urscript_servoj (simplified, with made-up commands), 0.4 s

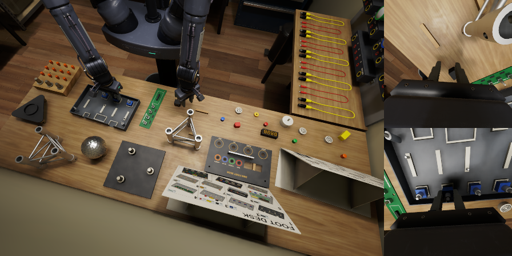R joints -20 58 -6 105 -32 26 50, 424 -67 46, -1 0 -100, -6 -100 0, 25. L joints 5 39 -18 120 -27 17 57, 368 300 67, 0 0 -100, 77 -64 0, 35. Torso joints 579. Base. Camera 839 422 858, -39 -7 -92, -25 97 3
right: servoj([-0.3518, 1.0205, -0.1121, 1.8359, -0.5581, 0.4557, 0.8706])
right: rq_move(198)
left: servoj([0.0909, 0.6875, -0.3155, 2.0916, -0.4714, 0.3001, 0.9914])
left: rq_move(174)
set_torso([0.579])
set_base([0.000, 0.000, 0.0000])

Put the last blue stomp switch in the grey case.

right: servoj([-0.3487, 1.0639, -0.1257, 1.8211, -0.5646, 0.4223, 0.8764])
right: rq_move(255)
set_base([0.000, 0.000, 0.0001])
